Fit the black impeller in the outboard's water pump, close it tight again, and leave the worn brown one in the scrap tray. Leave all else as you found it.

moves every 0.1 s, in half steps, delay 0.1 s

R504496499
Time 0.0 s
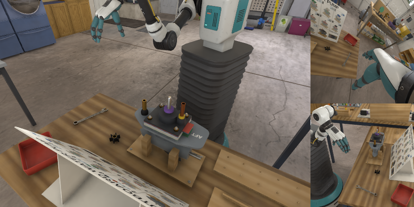C538 R452552436500600500423500436096t515488623i521606624m504606625r487607622l472604602e512566472

Rm500498500
Ri498500500m500481499r500489501l500498501
R502498501i496500500m500456485r500458494l502476507
Ri495500500m502446462r502437467l506446496
Rm502460457r503451448l507440468
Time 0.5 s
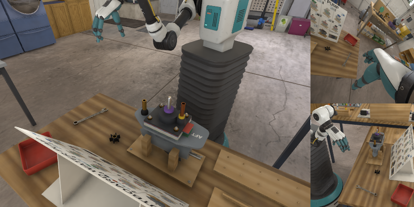C538 R452552436500600500423500436085t515488623i518605624m504571616r487575619l473588608e512566472

Ri498500500m502484470l505463455
Rl501490466
Rm500499494l500500486
Rt500501500i500499500m500500496r500501495l500501494
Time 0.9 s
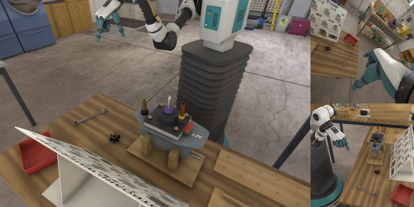C538 R452552436500600500423500436072t515488623i515605624m506544577r490540571l478538563e512566472

R504494499t500512501i500489501m500500497
R504490499t500515501i500487501
R504488499t500513498i500485494r500500499
Rt500511493i500486487
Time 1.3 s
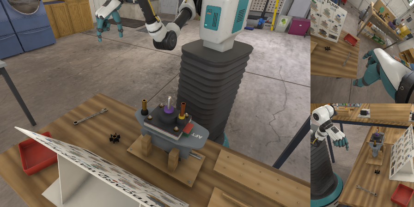C538 R452551436500600500423500436049t515503624i515590624m506544575r490541566l479539560e512565472

Rt501512484i501487484
Rt501510485i501490489
Rt500511490i501490495
Rt501511496i501491499
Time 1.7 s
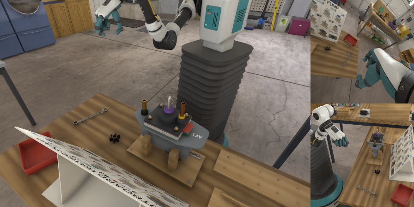C538 R452551436500600500423500436027t516517608i517574608m506544575r490540566l479539560e512565472

Rt501510499i501495500
R504494499t501509499i501495500
Rt500502500i500498499
R506494500t500502498i501490496m500500498r500500498l500501498
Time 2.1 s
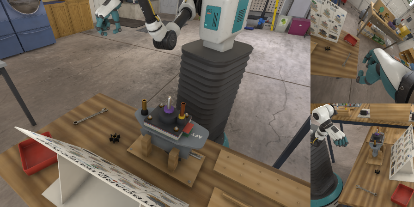C538 R452551436500600500423500436012t517528606i518567607m506544574r490540566l479539560e512565472

Rt500499500i500497500m501500500r500499500l501500500
Rt500502500m500500501r500500501
Rt501506498i501496499m500500499r500500499l501500500
R503496499t500502501i500501501m499500500r500501500l499500500
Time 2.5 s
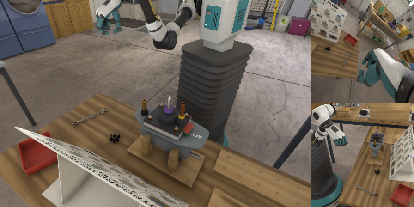C538 R453551436500600500423500436008t517530606i518562607m506544574r490540566l479539559e512565471

R503488499t500500501l499500500
R504476501m500500501r500500501l500500501e499480504
R504460501e502462507
R504446501499500502500e504448508
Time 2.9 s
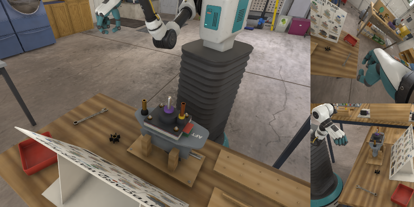C538 R453547436500600500423500436008t517530606i518564608m506543574r490540566l479539560e512562472

R504438499e502442507
R504442499e500444506
R503446499e500446506
R502452501e502450507
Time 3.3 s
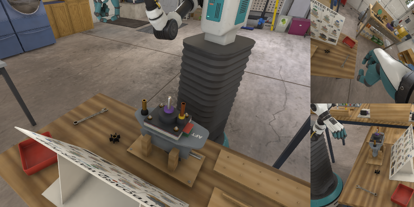C538 R453536436500600500423500436009t517530606i518564608m506543574r490540566l479539560e512551473

R502454501e502452507
R503452499e502452507
R504456499e502454505
R504456499e502454505
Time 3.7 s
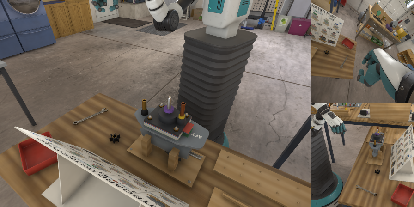C538 R453528436500600500423500436009t517530606i518564608m506543574r490540566l479539560e513541474

R503454499e502454505
R503452499e501452504
R503454499e501452504
R504454499e501454504
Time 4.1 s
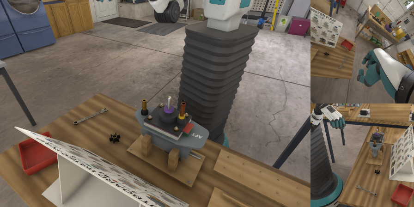C538 R452519436500600500423500436009t517530606i518564608m506543574r490540566l479539560e513532474

R503458499e501456503
R503466499e502462505
R503480499
R504492499
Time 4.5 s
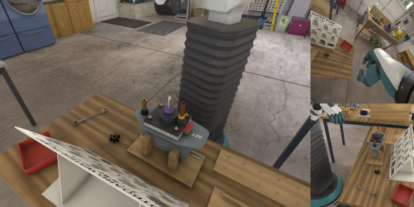C538 R452513436500600500423500436009t517530606i518564608m506543574r490540566l479539560e514525475

hold
hold
R504492499500500500500
R504492499
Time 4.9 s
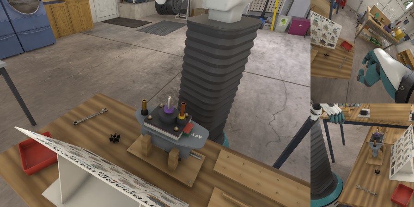C538 R452514436500600500423500436009t517530606i518564608m506543574r490540566l479539560e514526475

hold
R499498502500498500500
R494508506503494499500
R485518514504490499500
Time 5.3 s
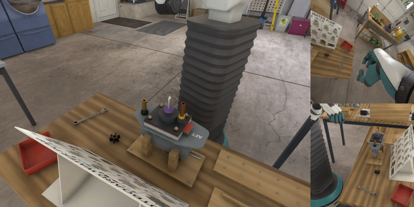C538 R452514436500600500424500435009t517530606i518564608m506543574r490540566l479539560e513526476

R476530519504486499500
R467540527506480500500
R462550536507476498500
R457558544508470496500
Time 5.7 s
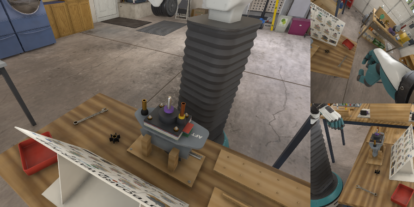C538 R447521440501600504431503428009t517530606i518564608m506543574r490540566l479539560e510528480

R454564554508468496500
R453566564508464496500
R454566571505462498500
R457568581503460497500
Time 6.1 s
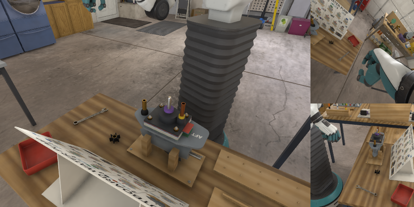C538 R438533451502600509449509415009t517530606i518564608m506543574r490540566l479539560e501534492

R461566588501460496500
R467560595501460496500
R472552598499460497500
R479544598497460497500
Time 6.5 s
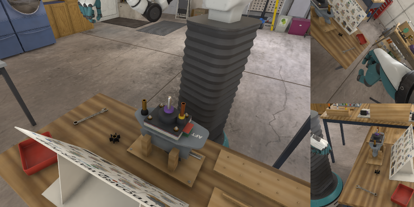C538 R429548470501599511476511404009t517530606i518564608m506543574r490540566l479539560e492540516

R483534598495462496500
R491526594492466497500
R495518587492468499500
R500510580492472499500
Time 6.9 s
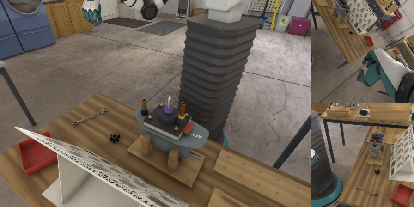C538 R426554488500600507500507400009t517530606i518564608m506543574r490540566l479539560e488539536

R501502570492476499500
R504498563492480499500
R506496551492482499500
R505494540494486500500
